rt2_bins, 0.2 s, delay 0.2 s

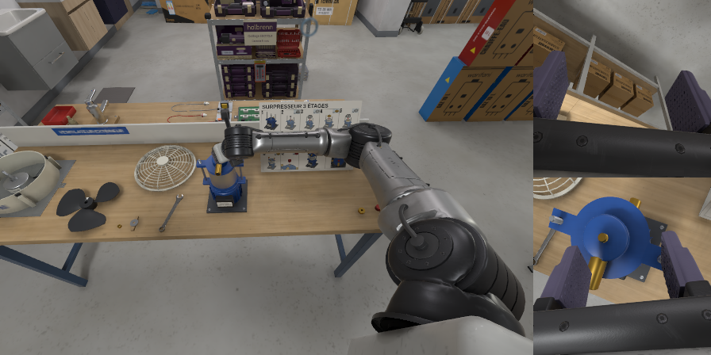R 546 -458 273, 56 -32 -77, -52 -85 -3, 68. L 580 194 589, 1 -2 -100, -56 -83 1, 94. Base. Head -62 52. Camera 195 -66 805, 29 -54 -79, -88 -47 0

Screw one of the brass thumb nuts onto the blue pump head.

0 94 115 114 136 139 125 142 128 128 128 128 128 128 0 128 128 128 128 128
